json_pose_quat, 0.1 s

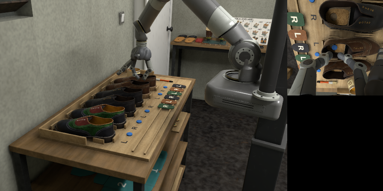R 622 -130 137, 0 0 -100, 98 20 0, 14, tips 0 -19 176, 30 125 157, 0 18 178, -30 125 157. Base. Camera -135 1151 641, 46 -80 -39, -86 -50 2
{"arm": {"position": [0.622, -0.130, 0.137], "rotation": [0.001, -0.633, -0.774, -0.001], "gripper": 0.014, "thumb": [0.000, -0.019, 0.176], "index": [0.030, 0.125, 0.157], "middle": [0.000, 0.018, 0.178], "ring": [-0.030, 0.125, 0.157]}, "base": [0.000, 0.000, 0.000]}

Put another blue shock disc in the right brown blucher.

{"arm": {"position": [0.621, -0.135, 0.139], "rotation": [0.001, -0.635, -0.773, -0.001], "index": [0.030, 0.124, 0.157]}}
